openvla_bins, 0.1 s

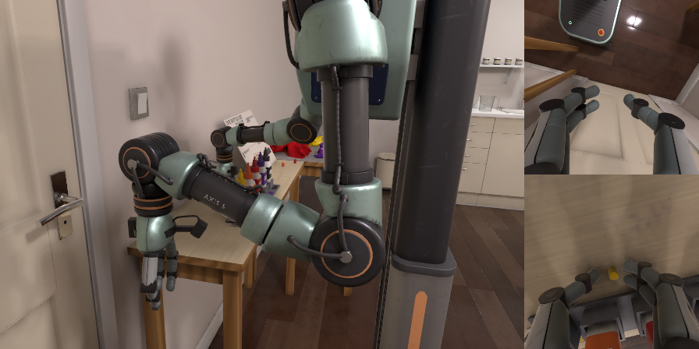R -132 89 1414, 1 93 36, 41 -33 85, 32, tips 0 -25 145, 12 24 146, -12 24 147. L -174 198 648, -2 96 28, -3 28 -96, 34, tips 0 26 145, 12 -25 146, -12 -25 146. Base. Camera 513, 2 -96 -28

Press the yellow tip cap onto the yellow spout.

128 128 128 128 128 128 64 128 128 128 128 128 128 128 128 128 128 128 128 128 128 128 69 128 128 128 128 128 128 128 128 128 128 128 128
